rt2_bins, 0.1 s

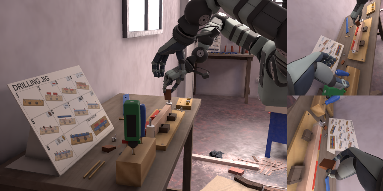R 491 -51 154, 39 -16 -91, 65 75 14, 15, tips 12 20 104, 13 57 105, 5 37 52, -8 36 46. L 411 322 286, 0 0 -100, -86 51 0, 66, tips 13 0 105, 17 -79 105, 3 -79 105, -11 -79 102. Base. Camera 251 1181 432, 26 -94 -23, -96 -27 0

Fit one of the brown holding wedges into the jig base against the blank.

0 127 141 126 125 121 141 255 128 128 128 128 128 128 128 128 128 128 128 128 128 128 128 128 128 128 45 128 128 128 128 128 128 128 128 128 128 128 128 128 128 128
